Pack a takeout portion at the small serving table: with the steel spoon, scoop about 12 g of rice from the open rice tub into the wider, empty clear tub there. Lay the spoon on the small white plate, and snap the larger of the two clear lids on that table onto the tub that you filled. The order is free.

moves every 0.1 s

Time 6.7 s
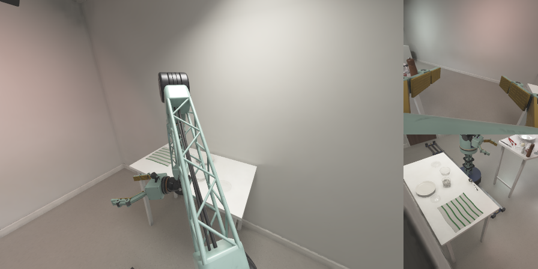C523 R391645394402518507508509599176e469512401

hold
B504500500
B514500500
B529500500
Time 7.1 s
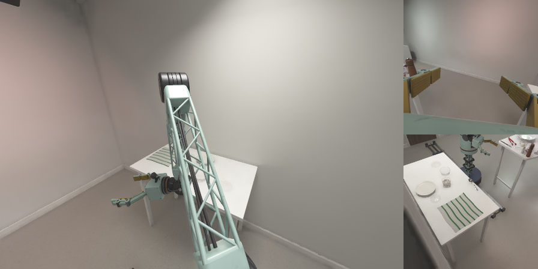C523 R391644394402518507509509599176e470512401

B543500500
B553500500
B558500500
B559500501
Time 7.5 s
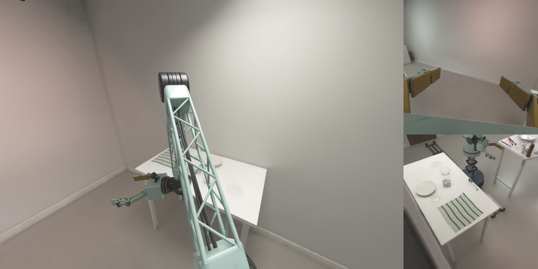C523 R391645394402518507509509599176e469512401

B556500501
B549500500
B538500500
B524500500
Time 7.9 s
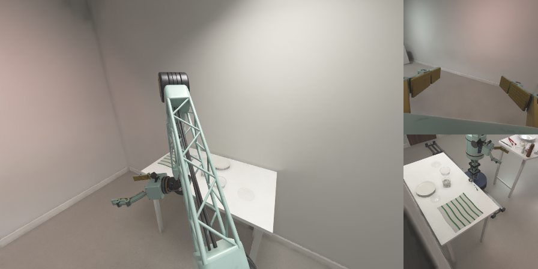C523 R391645394402518506508509599176e471512400

hold
hold
hold
hold
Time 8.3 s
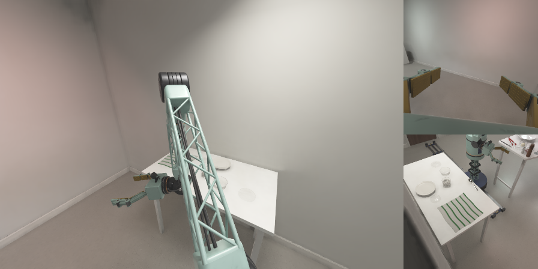C523 R391645394402518507508509599176e469512401

hold
hold
R502501504501498501497
R505502508503496502489
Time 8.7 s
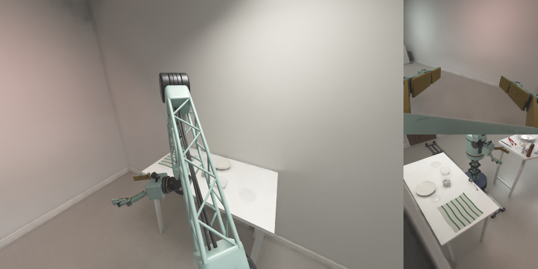C523 R392645395402517505507508599170e470512402

R509503515506492504500
R511504519508488506492
R513505523510486507500
R514506523511485507494
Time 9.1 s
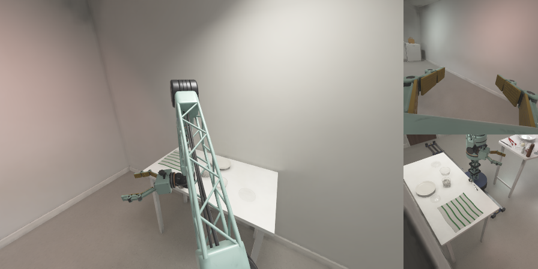C523 R396646402401510490490496599154e479519410

R513506520511485505500
R512506520512486504493
R511505518512487504500
R510505518513487503495
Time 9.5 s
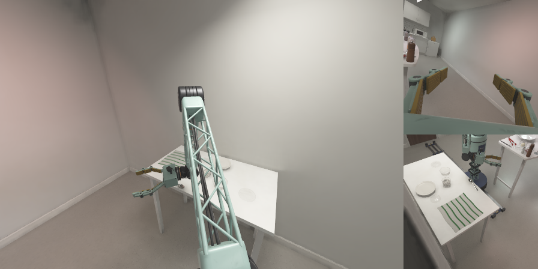C523 R401649410405507471470478593140e485526416

R510506517513486502500
R510506516513486502495
R510506516513487501500
R509506515513487501494
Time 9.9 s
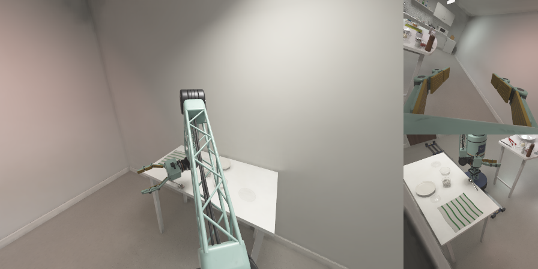C523 R406651417412512453453460579130e487530419

R508505514513487500500
R508507515512487499495
R509506515512487499500
R509506515513486499495
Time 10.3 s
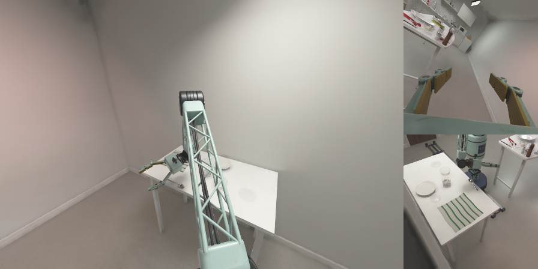C523 R409654423423521439438448559119e486532419

R509507515513486498500
R508507514512486497495
R508508514512486497500
R508508515512485497494
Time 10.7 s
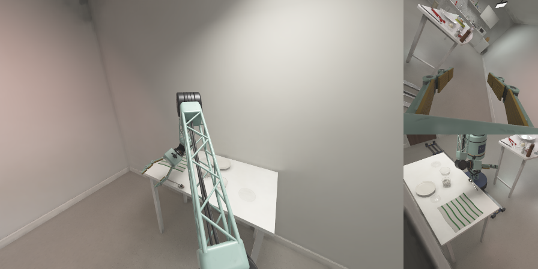C523 R413657430438535430427442535108e482533419

R509507514512485496500
R508507514511485496495
R508508514511485495500
R508509515511485495494
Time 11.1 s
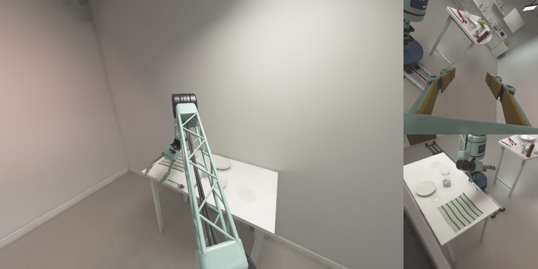C523 R417660436457549425418443510097e477535419

R509509515511485494500
R509509515511484494495
R509510515510484493500
R509510515510484493494
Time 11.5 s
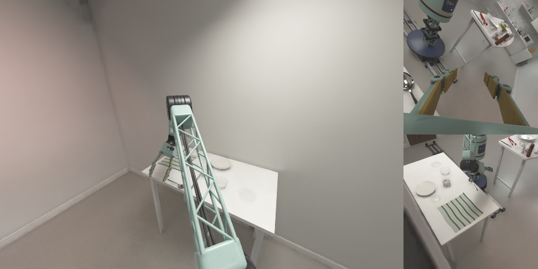C523 R421663442475561425415449487089e470537418

R509510516509484492500
R509510516509483491494
R510511516509483491500
R510511516509483491494
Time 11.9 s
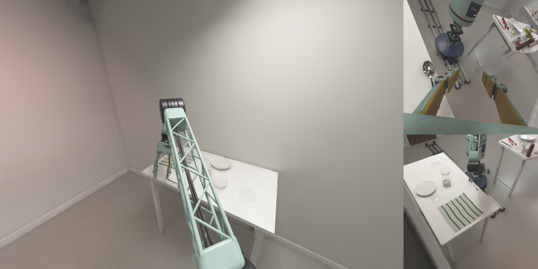C523 R425667449498571430416461462076e462540417

R510511516508483490500
R510512516507483489494
R510512517507483489500
R510512517507483489494
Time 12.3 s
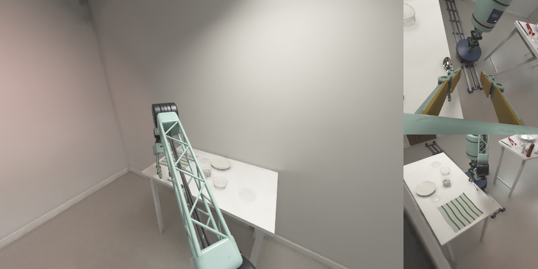C523 R431672458525577441424478439061e453546416

R510513517506483488500
R510513516506483488494
R510513516505484488500
R509511514505485488500
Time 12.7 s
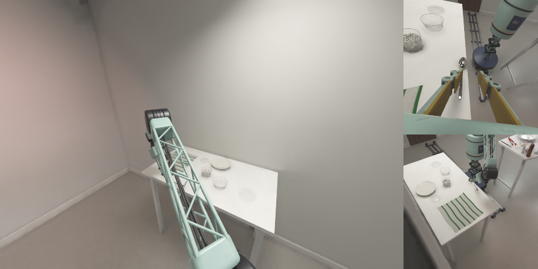C523 R435677465548575454437492423052e443553415

R506509511504489491500
R503506506503492494500
R502503503
R501502501501497498500
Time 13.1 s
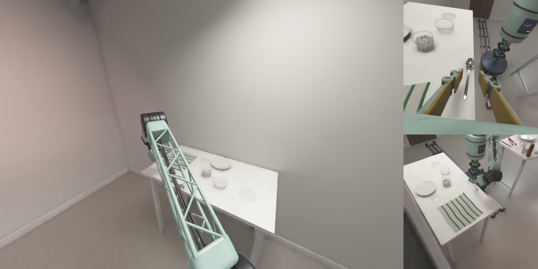C523 R436679468557572460444499417052e439557414

hold
hold
hold
hold
hold
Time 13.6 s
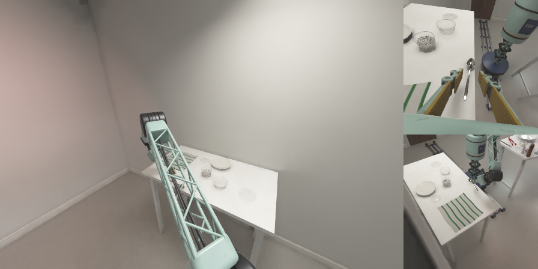C523 R437679468558572462445500417052e438557413

R503507499500501500493
R506515498500501500484
R511525496500501500500
R513529495500501500482
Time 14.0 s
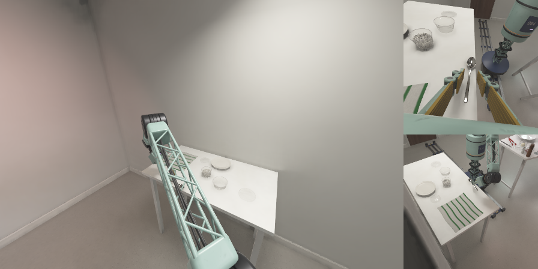C523 R440686467558572461444500417036e439559415

R512527495
R508521497
R504513498
R502508499
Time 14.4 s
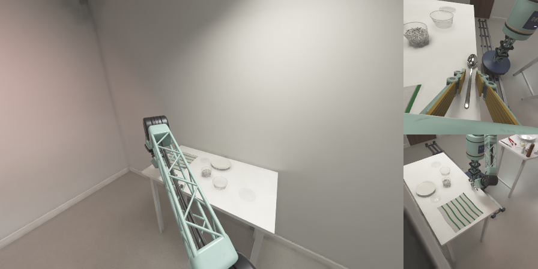C523 R443694466558571460443500418034e439563417

R500504500
R500502499501501501490
R500502500500501501490
R500502500500500500490
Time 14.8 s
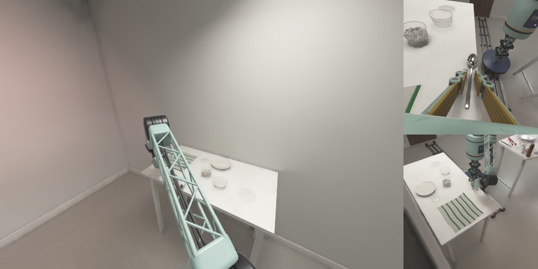C523 R443694466557572460443500418024e440562417

R500502500500500500475
hold
hold
hold
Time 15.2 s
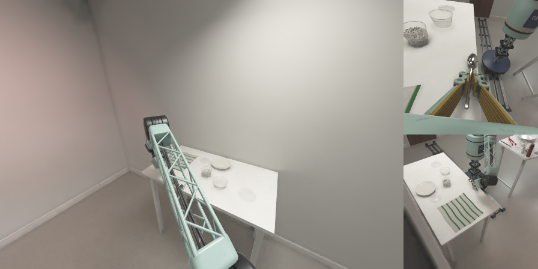C523 R443695466557572460443500418006e440562417

hold
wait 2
R499495500
R500488500
R500476500500499501500
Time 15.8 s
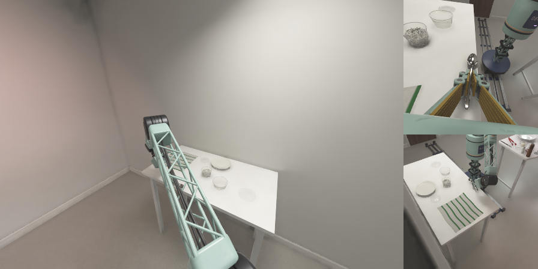C523 R443693465557572460443500418006e440561416

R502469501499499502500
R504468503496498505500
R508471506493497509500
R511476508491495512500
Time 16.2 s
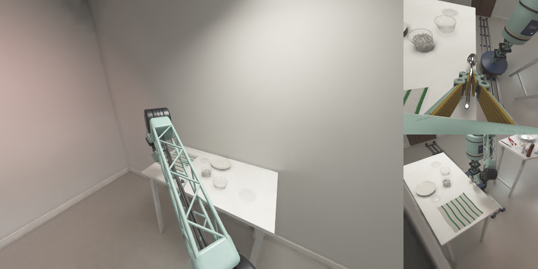C523 R444681467553574460446493416006e444551414

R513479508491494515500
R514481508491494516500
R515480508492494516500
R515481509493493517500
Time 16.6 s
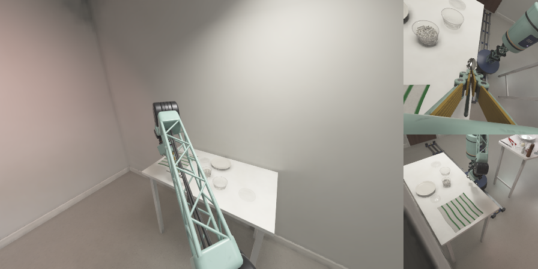C523 R450672470540579455459472414000e456543416

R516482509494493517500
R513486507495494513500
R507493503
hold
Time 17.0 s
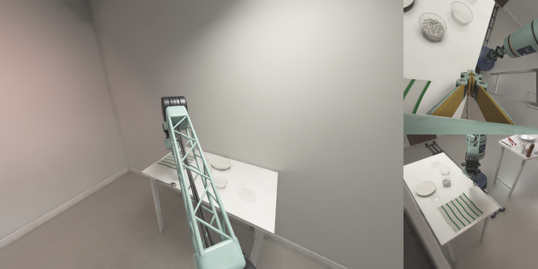C523 R455666473529583452472459413000e465538417

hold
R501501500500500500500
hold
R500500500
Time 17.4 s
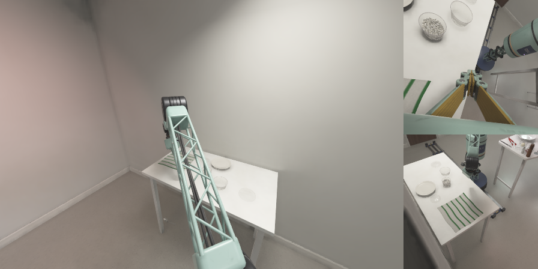C523 R455667473529583452472459413000e465538417

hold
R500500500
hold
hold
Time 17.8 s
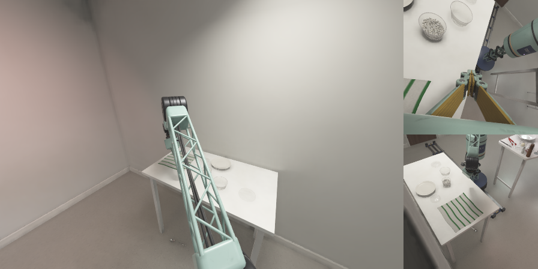C523 R455667473530583452472459413000e465538417

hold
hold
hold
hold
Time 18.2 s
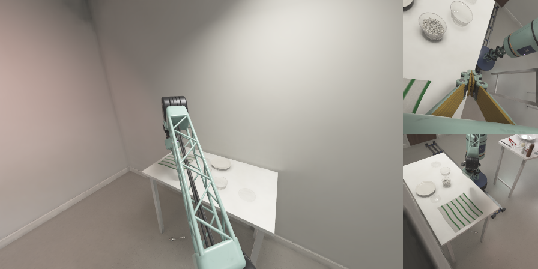C523 R455667473530583452472459413000e465538417

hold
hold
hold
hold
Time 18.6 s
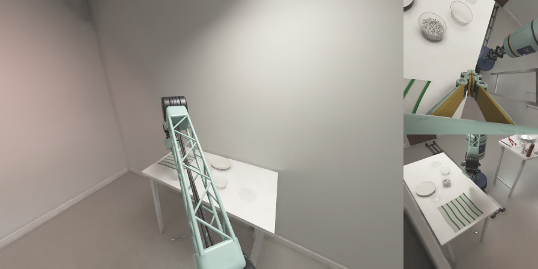C523 R455667473530583452472459413000e465538417

hold
R493502497501501499500
R484505493503503498514
R470508487505505496508
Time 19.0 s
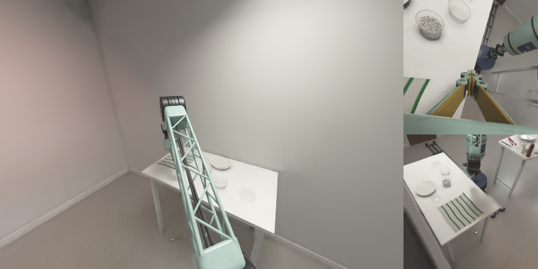C523 R451668471530583453469462413000e463537416

R459511482507507495510
R451514479508508495500
R450517477509509495507
R451518477510511495500
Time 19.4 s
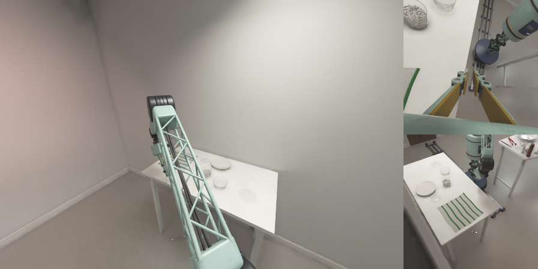C523 R431674462532586459456475414015e451536410

R451519476510513496506
R452520478511514497500
R454521480511515497505
R457521483512516498500
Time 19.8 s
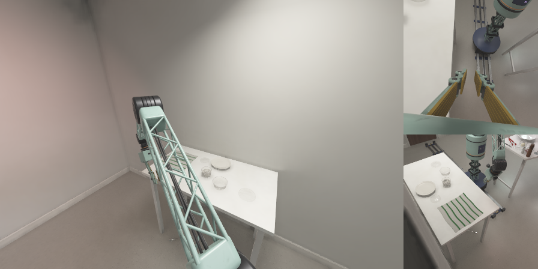C523 R412682453531589466438492422026e438536403

R461522486512516499505
R464526488511516500500
R465531488511517500505
R468537488510517500500
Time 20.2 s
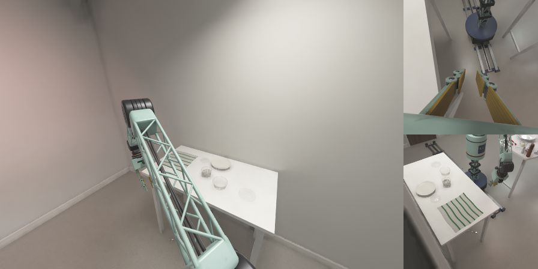C523 R397694447527593474421506438036e429538398

R471541487510517501505
R474545488509518501500
R477548488509519501505
R481548491508519501500
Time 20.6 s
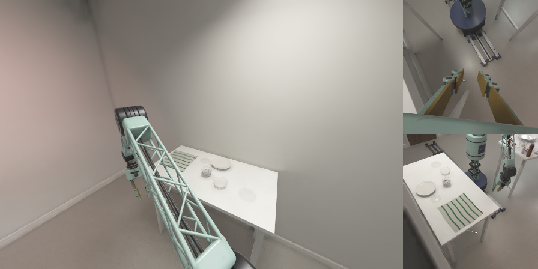C523 R388710443523595478410513459047e420546396

R485548493508518501503
R489546497508518502500
R492544499507518502500
R496544502507519502500
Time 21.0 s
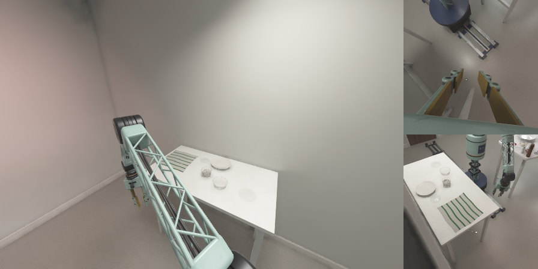C523 R382732441518597483402516488050e415557398

R497546504507519501500
R499548503507519501500
R500549504506519501500
R502552503506519502500
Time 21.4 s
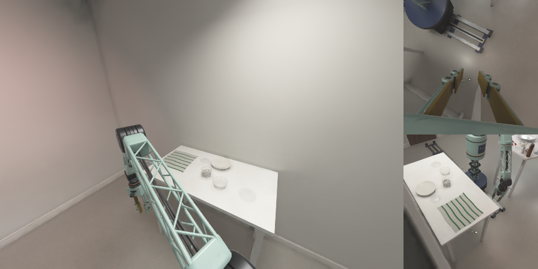C523 R381751442515598486403517517050e413570401

R503552502506519502500
R504553500506519501500
R505553500505519501500
R506553499505519501500
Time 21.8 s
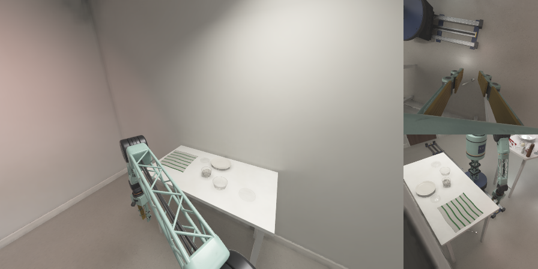C523 R382771442512599488410516541050e412587405

R507551499505519501500
R507550498505519501500
R508549498505519501500
R508548498505519501500
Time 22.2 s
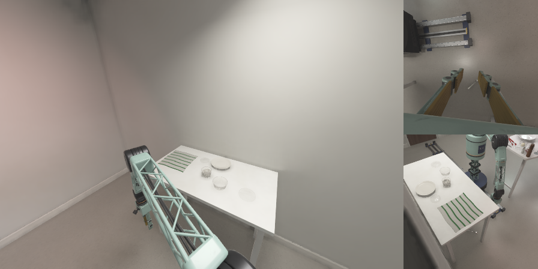C523 R385794441509599490427513567050e412603407

R508547497505519502500
R509546497505519502500
R509545498505519502500
R509544499504520502500
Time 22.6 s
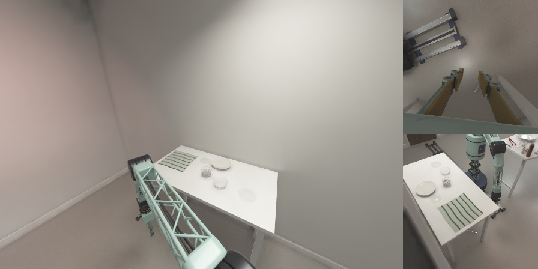C523 R388813440506600493448509585050e413618408

R510544498504520502500
R511543497504519502500
R510542497504519502500
R510540498504519502500
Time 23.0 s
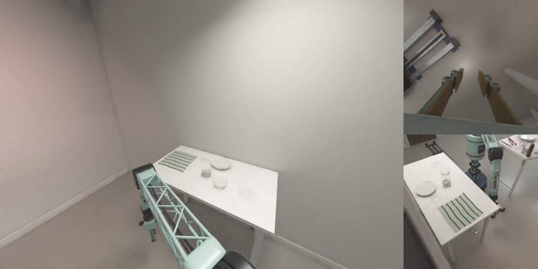C523 R392828439503600495471505595050e416634408

R510537497503517501500
R508528498503512501500
R505517498502508501500
R502507500502504501500
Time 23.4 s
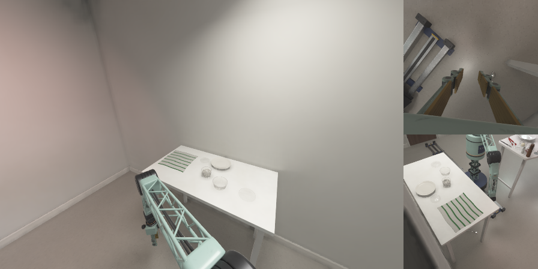C523 R395840438502600498490503599050e418644408

R502504500
hold
hold
hold
hold
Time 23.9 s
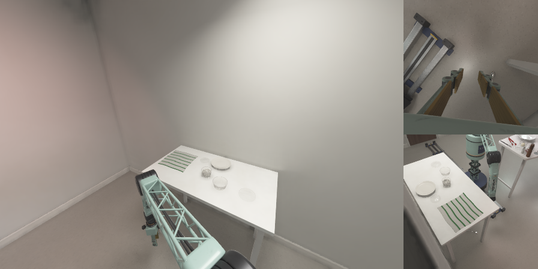C523 R395841438501600499491502600050e418645407

R500503500
R500507500e500507500
R500513500e500512500
R500518500e500517501
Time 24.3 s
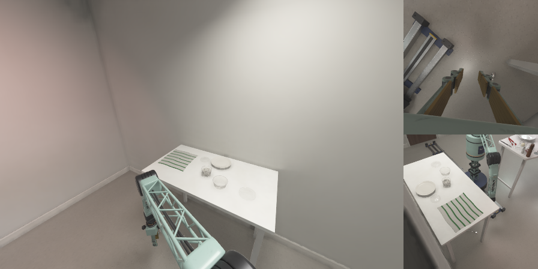C523 R396841438501600498491502600050e418645407

R500521500e500521500
R500525500e501525499
R500525500e501525499
R500523500e500523500
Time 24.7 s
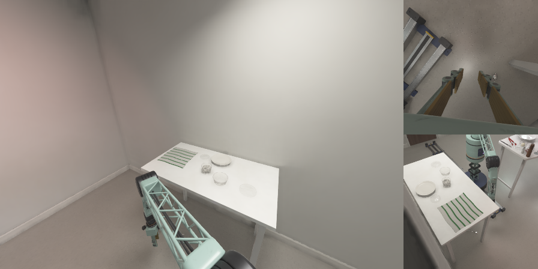C523 R396843438502600498491502600050e419646407

R500522500e500521500
R500521500e500520500
R500522500e500521500
R500521500e500521500
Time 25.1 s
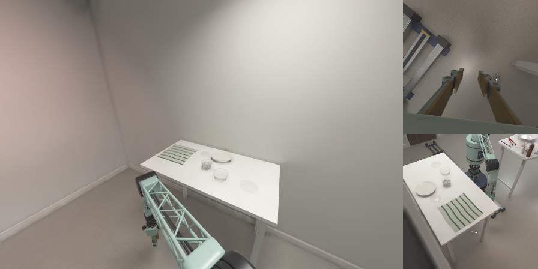C523 R395843438501600498491502600050e418647407

R500521500e500520500
R500521500e500521500
R500521500e500521500
R500521500e500520500
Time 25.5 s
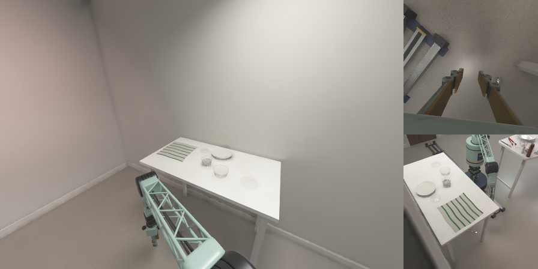C523 R395843438501600498491502600050e418646407

R500521500e500520500
R500521500e500520500
R500521500e500520500
R500521500e500520500
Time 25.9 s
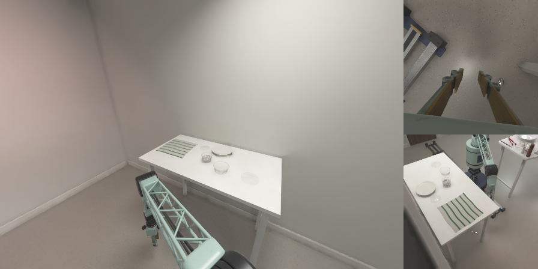C523 R395843438501600499491502600050e418646407

R500522499e500521500
R499521500e500521500
R500521500e500521500
R500521500e500520500
